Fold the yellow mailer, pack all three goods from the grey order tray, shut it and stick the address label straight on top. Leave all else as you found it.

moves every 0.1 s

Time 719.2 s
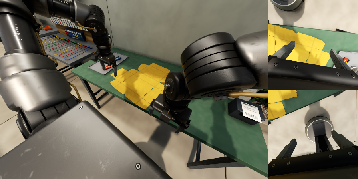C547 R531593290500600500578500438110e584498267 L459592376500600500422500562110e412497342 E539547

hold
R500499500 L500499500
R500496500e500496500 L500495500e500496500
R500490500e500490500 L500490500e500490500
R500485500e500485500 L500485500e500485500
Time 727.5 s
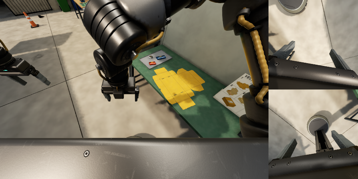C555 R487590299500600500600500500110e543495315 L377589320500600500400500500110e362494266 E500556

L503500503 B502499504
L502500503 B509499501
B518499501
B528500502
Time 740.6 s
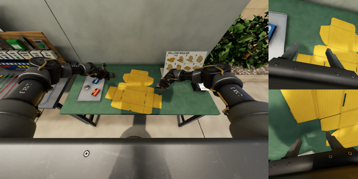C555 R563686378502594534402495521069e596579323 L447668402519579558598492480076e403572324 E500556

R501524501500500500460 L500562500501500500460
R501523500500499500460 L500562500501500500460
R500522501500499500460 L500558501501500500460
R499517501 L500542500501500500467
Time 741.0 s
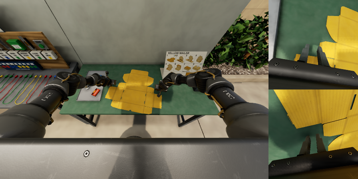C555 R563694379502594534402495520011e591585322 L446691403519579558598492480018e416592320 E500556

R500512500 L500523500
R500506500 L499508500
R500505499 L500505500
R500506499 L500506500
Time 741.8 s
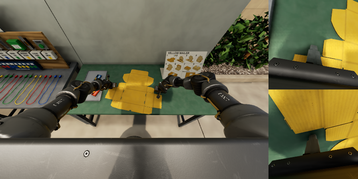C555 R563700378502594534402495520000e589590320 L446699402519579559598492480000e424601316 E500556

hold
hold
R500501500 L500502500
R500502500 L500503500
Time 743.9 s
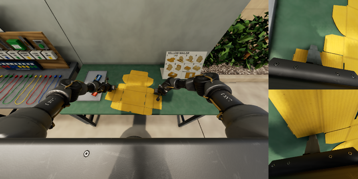C555 R561700372501594534402495518000e592589320 L445700394517579559598492482000e414598316 E500556

R499500484500496500500 L495500467500496500500
R498500482500495500500 L495500463500496500500e471491495
R498500481500495500500 L495500461500496500500
R498500479500495500500 L495500459500495500500
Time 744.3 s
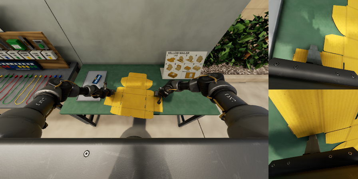C555 R560700365499594534401495513000e597588318 L443700380514579560599493487000e402594314 E500556

R497500479500495500500 L495501458500495500500
R497500479500495500500e509496498 L495501458499495500500
R497501479500495500500 L495501458499495500500e476507482
R497500481500495500500 L496501461500495499500
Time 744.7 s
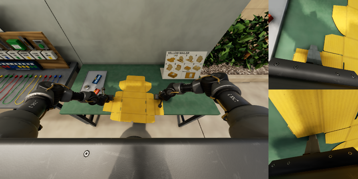C555 R559700357497594534400495506000e600587317 L441699364509579561600493494000e393595310 E500556

R497500481500495500500 L496502463500496500500
R497500483500496500500 L497501467500496500500
R497500486499497500500 L498500473500497500500
R498495496499498500500 L499495487500498500500
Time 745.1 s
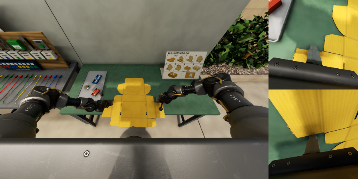C555 R558700351496594534400495501000e603587316 L440699352507579561600492499000e388597304 E500556

R497489503499501501540 L499490500498497499500
R489477501495513505540 L500486505491489492500
R478471492489525509540 L500486501483479484500
R462475483485533512540e487496508 L501486498477473479500e490489500
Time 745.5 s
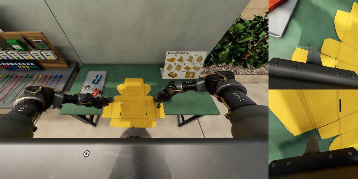C555 R553692350494596527403488521000e603584317 L440695352507586551596481518000e384595303 E500556

R450487477484536512540e476507508 L502487498475471478500e495489504
R442497473484536512540e469516505 L503488502475471478500e500490507
R441499474485536512540e470520502 L505491506475471478500
R441500474485536512540e472521499 L507493509474471478500
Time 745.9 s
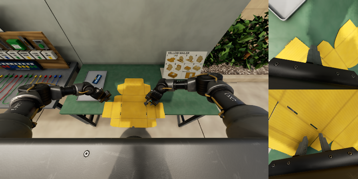C555 R532689340487599512427483566042e594588319 L441690354519594527574468559000e383591305 E500556

R442499474485536512540e474522496 L508496510474471478500
R441498474485536513529e476523494 L508497511475471478500
R441498474484536513500 L508500511475471478500
R440498475485536513500 L508503510475471478500
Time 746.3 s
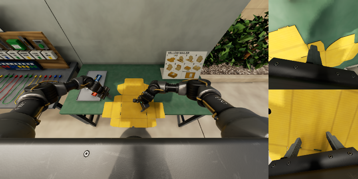C555 R510689331474597501467490594078e584597318 L444690358540591507536477590000e388593308 E500556

R442501476485534512500 L508506508476471478500
R451513480489527510500 L506510504479474480500
R464525485493517506500 L504512501483480484500
R479527491497508503500 L503511501489488490500
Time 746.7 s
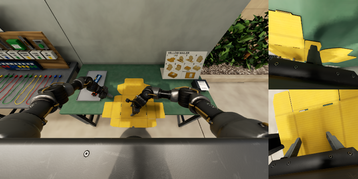C555 R492695324463593498499502600078e576608312 L446693359560580500503498600000e397599309 E500556

R492520496 L502508500495495496500
R500512500 L501505500
R501508500 L500502500
R500506500
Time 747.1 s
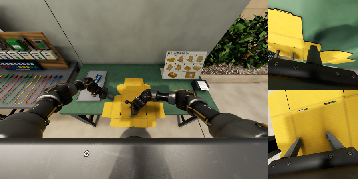C555 R491699323463593498500502600078e573611309 L446695359562579499501500600000e402600310 E500556

R500506499
R500505500
hold
hold
hold
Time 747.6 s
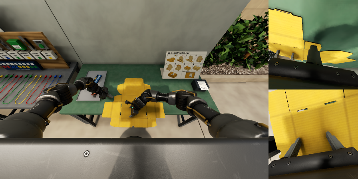C555 R491700324463593500500501600078e573611309 L446695360562579500501500600000e402600310 E500556

hold
hold
R500504500498500500500 L499501501
hold
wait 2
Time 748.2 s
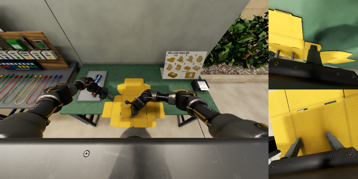C555 R491700324463593499500501600078e573611309 L446695360562579500501500600000e402600311 E500556

R500505500505500500500 L500500503
R500505500512501500500 L500500505
R500505499517501500500e512508491 L500500505500501500500
R500506499518501500500
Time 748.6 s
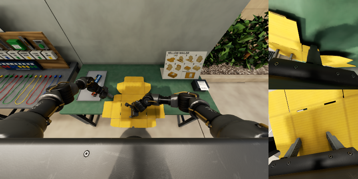C555 R491699324462592514501485599079e576613308 L446695361561579499501500600000e404600312 E500556

R500506500517501500500
R500507500515501499500
R500508500510501499500
R500508501 L501501501
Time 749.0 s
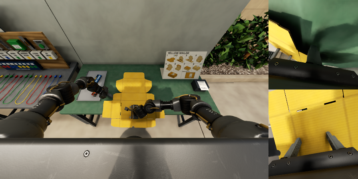C555 R491699324463588530501468595078e579615305 L446695361561579499502500600000e404600312 E500556

L508501501
R500509501499500500500 L514500501
R500509501494500500500 L514496499
R500509502489500500500 L509492498
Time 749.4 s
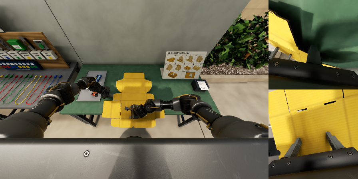C555 R491699323463589526501472596078e579615305 L450694361561579499501500600000e404600312 E500556

R500508502484500500500 L510490499
R500508502483500500500 L514492501
R500507501482500500500 L521495504
R500507501483500500500 L526497505
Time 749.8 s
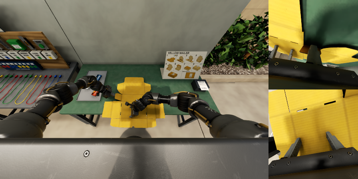C555 R491699324462593505501496600078e575613307 L456691361561579499502500600000e402600311 E500556

R500506500489500500500 L533494504
R500505500 L536491502
L539494500
L538501500
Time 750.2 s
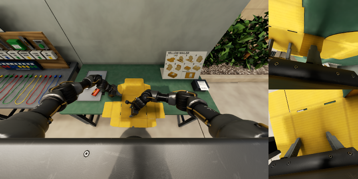C555 R491700324462593500501501600078e573612309 L470689361561579499502500600000e407601313 E500556

L536510500
L531516501
L523519500
L516517501
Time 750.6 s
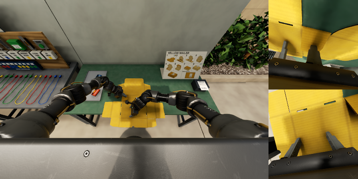C555 R491700324462593500501501600078e573612309 L481694361562579499502500600000e418603314 E500556

L509514501
L505511501
L503508501
L500504500
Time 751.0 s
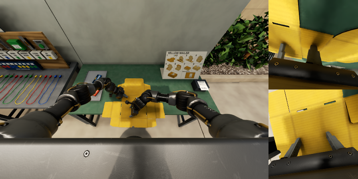C555 R491700324462593500501500600078e573612309 L483697361562579499502500600000e425605314 E500556

L491490500
L481474501
L471461502
L469458501
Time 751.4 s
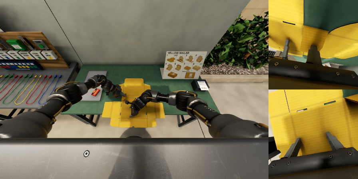C555 R491700324462593500501501600078e573612309 L475687361561579499501500600000e413602313 E500556

L470459501
L471461499
L467476484
L463494465e449498471
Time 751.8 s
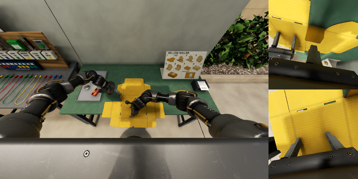C555 R491700324462592500501501600078e573612308 L463675358561579500501500600000e395597310 E500556

L466511449e450506461
L473518444
L480523443
L481524443
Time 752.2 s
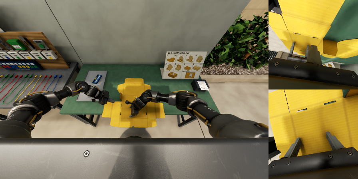C555 R491700324462593500501501600078e573612309 L454682337561579499501500600000e379600295 E500556

L482524443
L481524443
L482524444
L482526444
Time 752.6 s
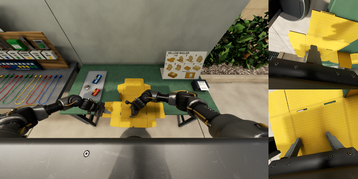C555 R491700324462593500501501600078e573612309 L447690315561579499502500600000e369603279 E500556

L488533452
L494540461
L501539478
L505531491
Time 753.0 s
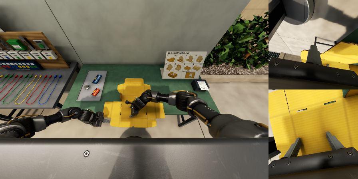C555 R491700324462593500502500600078e573612309 L445704302562579499502500600000e368608269 E500556

L511517500
L516506501
L514489501e500498505
L510476502e492490504
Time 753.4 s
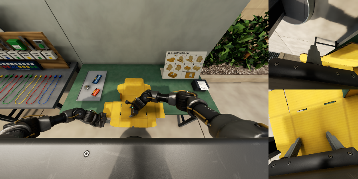C555 R491700324462593500502500600078e573612309 L450704302561579499502500600000e371611270 E500556

L510468503e490487504
L514468504e494490505
L521471504e499494508
L526475503
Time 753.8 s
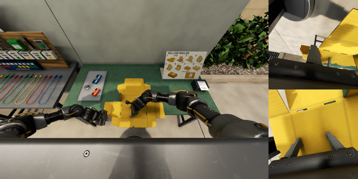C555 R491700324462593500502500600078e573612309 L455693303561579499501500600000e369607272 E500556

L533480501
L536486499
L538496497
L538504496
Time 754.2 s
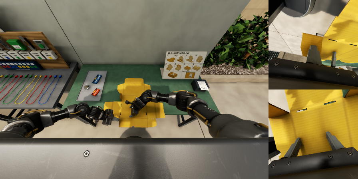C555 R491700324462593500502500600078e573612309 L469689302561579499501500600000e374610276 E500556

L536513496
L531519496
L524523498
L517522500
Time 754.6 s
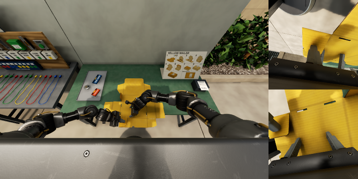C555 R491700324462593500502500600078e573612309 L480696301561579499502500600000e383618277 E500556

L512519501
L507516502
L504510501
L501504501
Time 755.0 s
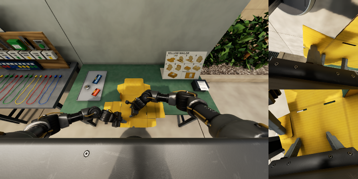C555 R491700324462593501502500600078e574612309 L482700301561579499502500600000e388621278 E500556

L492489502
R500503499 L481474502
R500495499 L471463502
R503486498498500500460 L469458501
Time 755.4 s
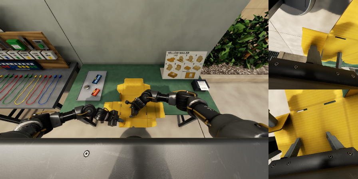C555 R491699323462593499501501600078e573612308 L475690301561579499501500600000e381616276 E500556

R513477494499500502460e524490505 L470457500e467469501
R529476490500500504460 L476459502500500500540e473470504
R543485484500500505460 L501472513500500503540
R550495482500500506460 L528487526499500506540
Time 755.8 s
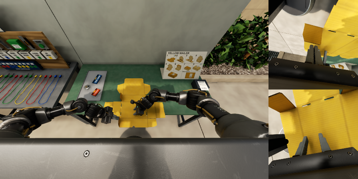C555 R500691320459591500502501600034e587609308 L469677302561580500501500600002e372606279 E500556

R554502480500500506466 L547496536499500508540
R555503481500500506500 L550499538499500509540
R554503480500500506500 L549499537500501509540
R550502481500500506500 L546500533500501509533
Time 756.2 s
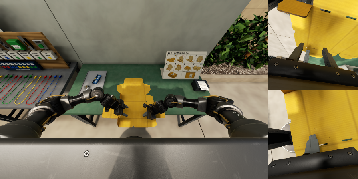C555 R523692311451587500502501600000e609608297 L488676317551586498502501600066e392609296 E500556

R534502486 L531500521500500506500
R516501494 L514500509
R501500499
L497500501
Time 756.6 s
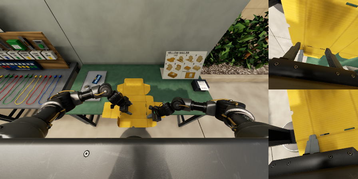C555 R529692309449586500501501600000e618606291 L494677321547588498501501600078e403609304 E500556

hold
hold
hold
R502501500 L502500499
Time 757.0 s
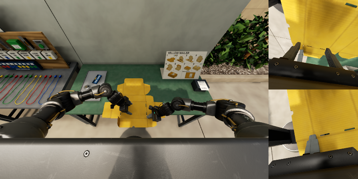C555 R529692309449586500501501600000e618607291 L494676322547588498501501600078e403609304 E500556

hold
hold
L500500500
hold
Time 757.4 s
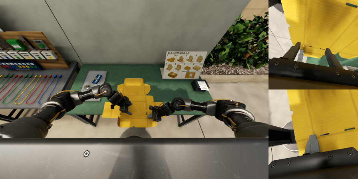C555 R529693309449586500502501600000e619606291 L494676321547588498501501600078e404609304 E500556

hold
R520501493501500502500e518492489 L514517504500500503500
R539502485501500504500 L526534507500500506500
R555503479500500506500 L533549505499500508500
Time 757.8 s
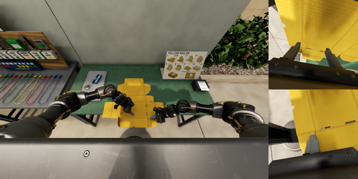C555 R539693306447585500502501600000e625604287 L501684323544590498501502600078e411611305 E500556

R554506480500500507500 L530551502500500509500
R540520484501500507500 L518541499
R522534489501500506500 L506525500
R506536494500500504500 L498513501
